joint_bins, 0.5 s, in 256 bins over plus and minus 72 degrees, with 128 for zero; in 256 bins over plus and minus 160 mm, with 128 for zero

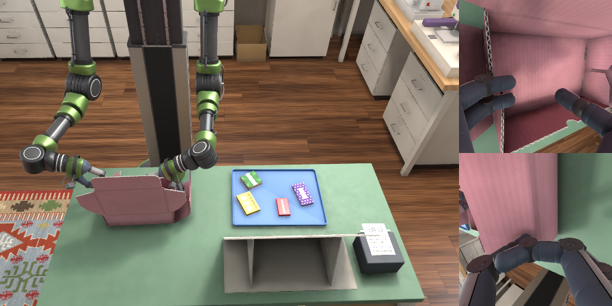R joints 17 11 77 75 -107 83, 506 -137 948, -2 56 -83, 1 -83 -56, 1, tips 0 -12 145, 12 -22 97, -12 33 147. L joints -3 6 84 66 -82 80, 541 67 925, 20 -46 -87, -9 -89 45, 43, tips 0 30 130, 12 -30 131, -12 -30 131. Torso joints 750. Base. Camera 1308 271 1971, -68 4 -74, 4 100 1

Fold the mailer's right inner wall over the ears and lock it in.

107 123 147 89 141 142 6 128 128 128 128 128 128 128 128 128 128 128 128 128 128 128 97 128 128 128 128 128 128 128 128 128 128 128 128 128
